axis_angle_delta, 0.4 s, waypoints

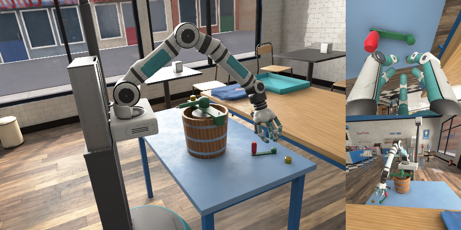R 687 -160 822, 17 -32 -93, 58 -73 36, 39, tips 0 -28 146, 25 -8 146, 16 22 146, -16 22 146, -26 -8 146. Base. Camera 38 -1109 1412, 18 91 -37, 97 -23 -10

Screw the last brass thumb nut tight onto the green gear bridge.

position: 2.2 -3.7 -0.9; rotation: 0.27 0.46 0.85 24.6; gripper: 4.1; thumb: 0.0 0.0 0.0; index: 0.2 0.0 0.1; middle: 0.1 0.2 0.1; ring: -0.1 0.0 0.0; little: 0.0 -0.1 0.0
base: 0.0 0.0 0.0
